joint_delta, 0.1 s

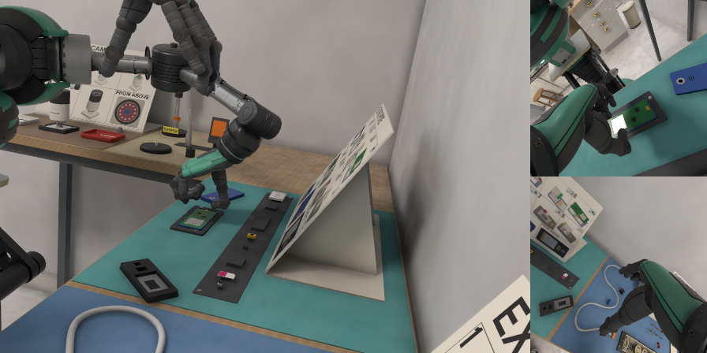R joints 117 55 -67 112 -98 100 -127, 480 -189 307, 0 0 -100, 100 0 0, 96, tips 15 -12 123, 21 106 124, 4 106 125, -13 107 122, -28 104 102. L joints 104 29 -102 78 120 -108 -133, 466 147 29, 2 4 -100, 100 -6 2, 29, tips 16 -16 107, 17 -77 108, 6 -44 74, -10 -40 66, -22 -39 59. Torso joints 208. Base. Camera 666 -713 359, -9 96 -27, 98 13 14

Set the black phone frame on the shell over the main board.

L503496507497510496515501t499501501i500498501m500500499r500500500l500500500 B500500500
